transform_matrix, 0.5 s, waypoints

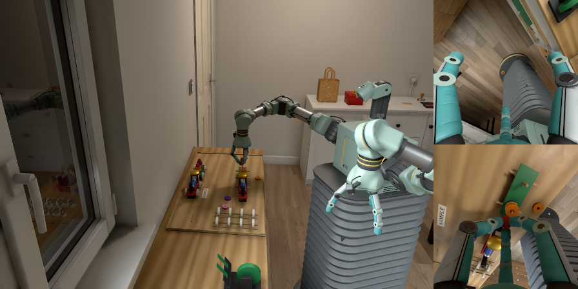R 433 -454 907, 1 0 -100, -92 40 -1, 12, tips 0 -14 145, 13 7 145, -12 7 145. L 363 398 1132, 0 0 -100, 85 -52 0, 142, tips 0 82 147, 71 -41 147, -71 -41 147. Base. Camera 965 1107 1697, -23 -89 -39, -97 25 0
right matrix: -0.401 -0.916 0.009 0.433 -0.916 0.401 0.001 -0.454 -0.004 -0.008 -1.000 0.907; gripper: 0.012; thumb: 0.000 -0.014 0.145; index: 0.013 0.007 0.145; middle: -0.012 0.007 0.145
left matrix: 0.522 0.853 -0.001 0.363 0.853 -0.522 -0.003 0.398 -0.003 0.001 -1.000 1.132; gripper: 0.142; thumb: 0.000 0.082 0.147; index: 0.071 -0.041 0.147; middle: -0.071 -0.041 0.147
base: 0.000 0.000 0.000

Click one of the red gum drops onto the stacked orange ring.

right matrix: -0.405 -0.914 -0.001 0.421 -0.914 0.405 0.003 -0.462 -0.002 0.002 -1.000 0.889; gripper: 0.000; thumb: 0.000 -0.001 0.138; index: -0.005 -0.003 0.134; middle: 0.005 -0.003 0.135
left matrix: 0.529 0.849 0.000 0.364 0.849 -0.529 -0.002 0.398 -0.001 0.001 -1.000 1.131
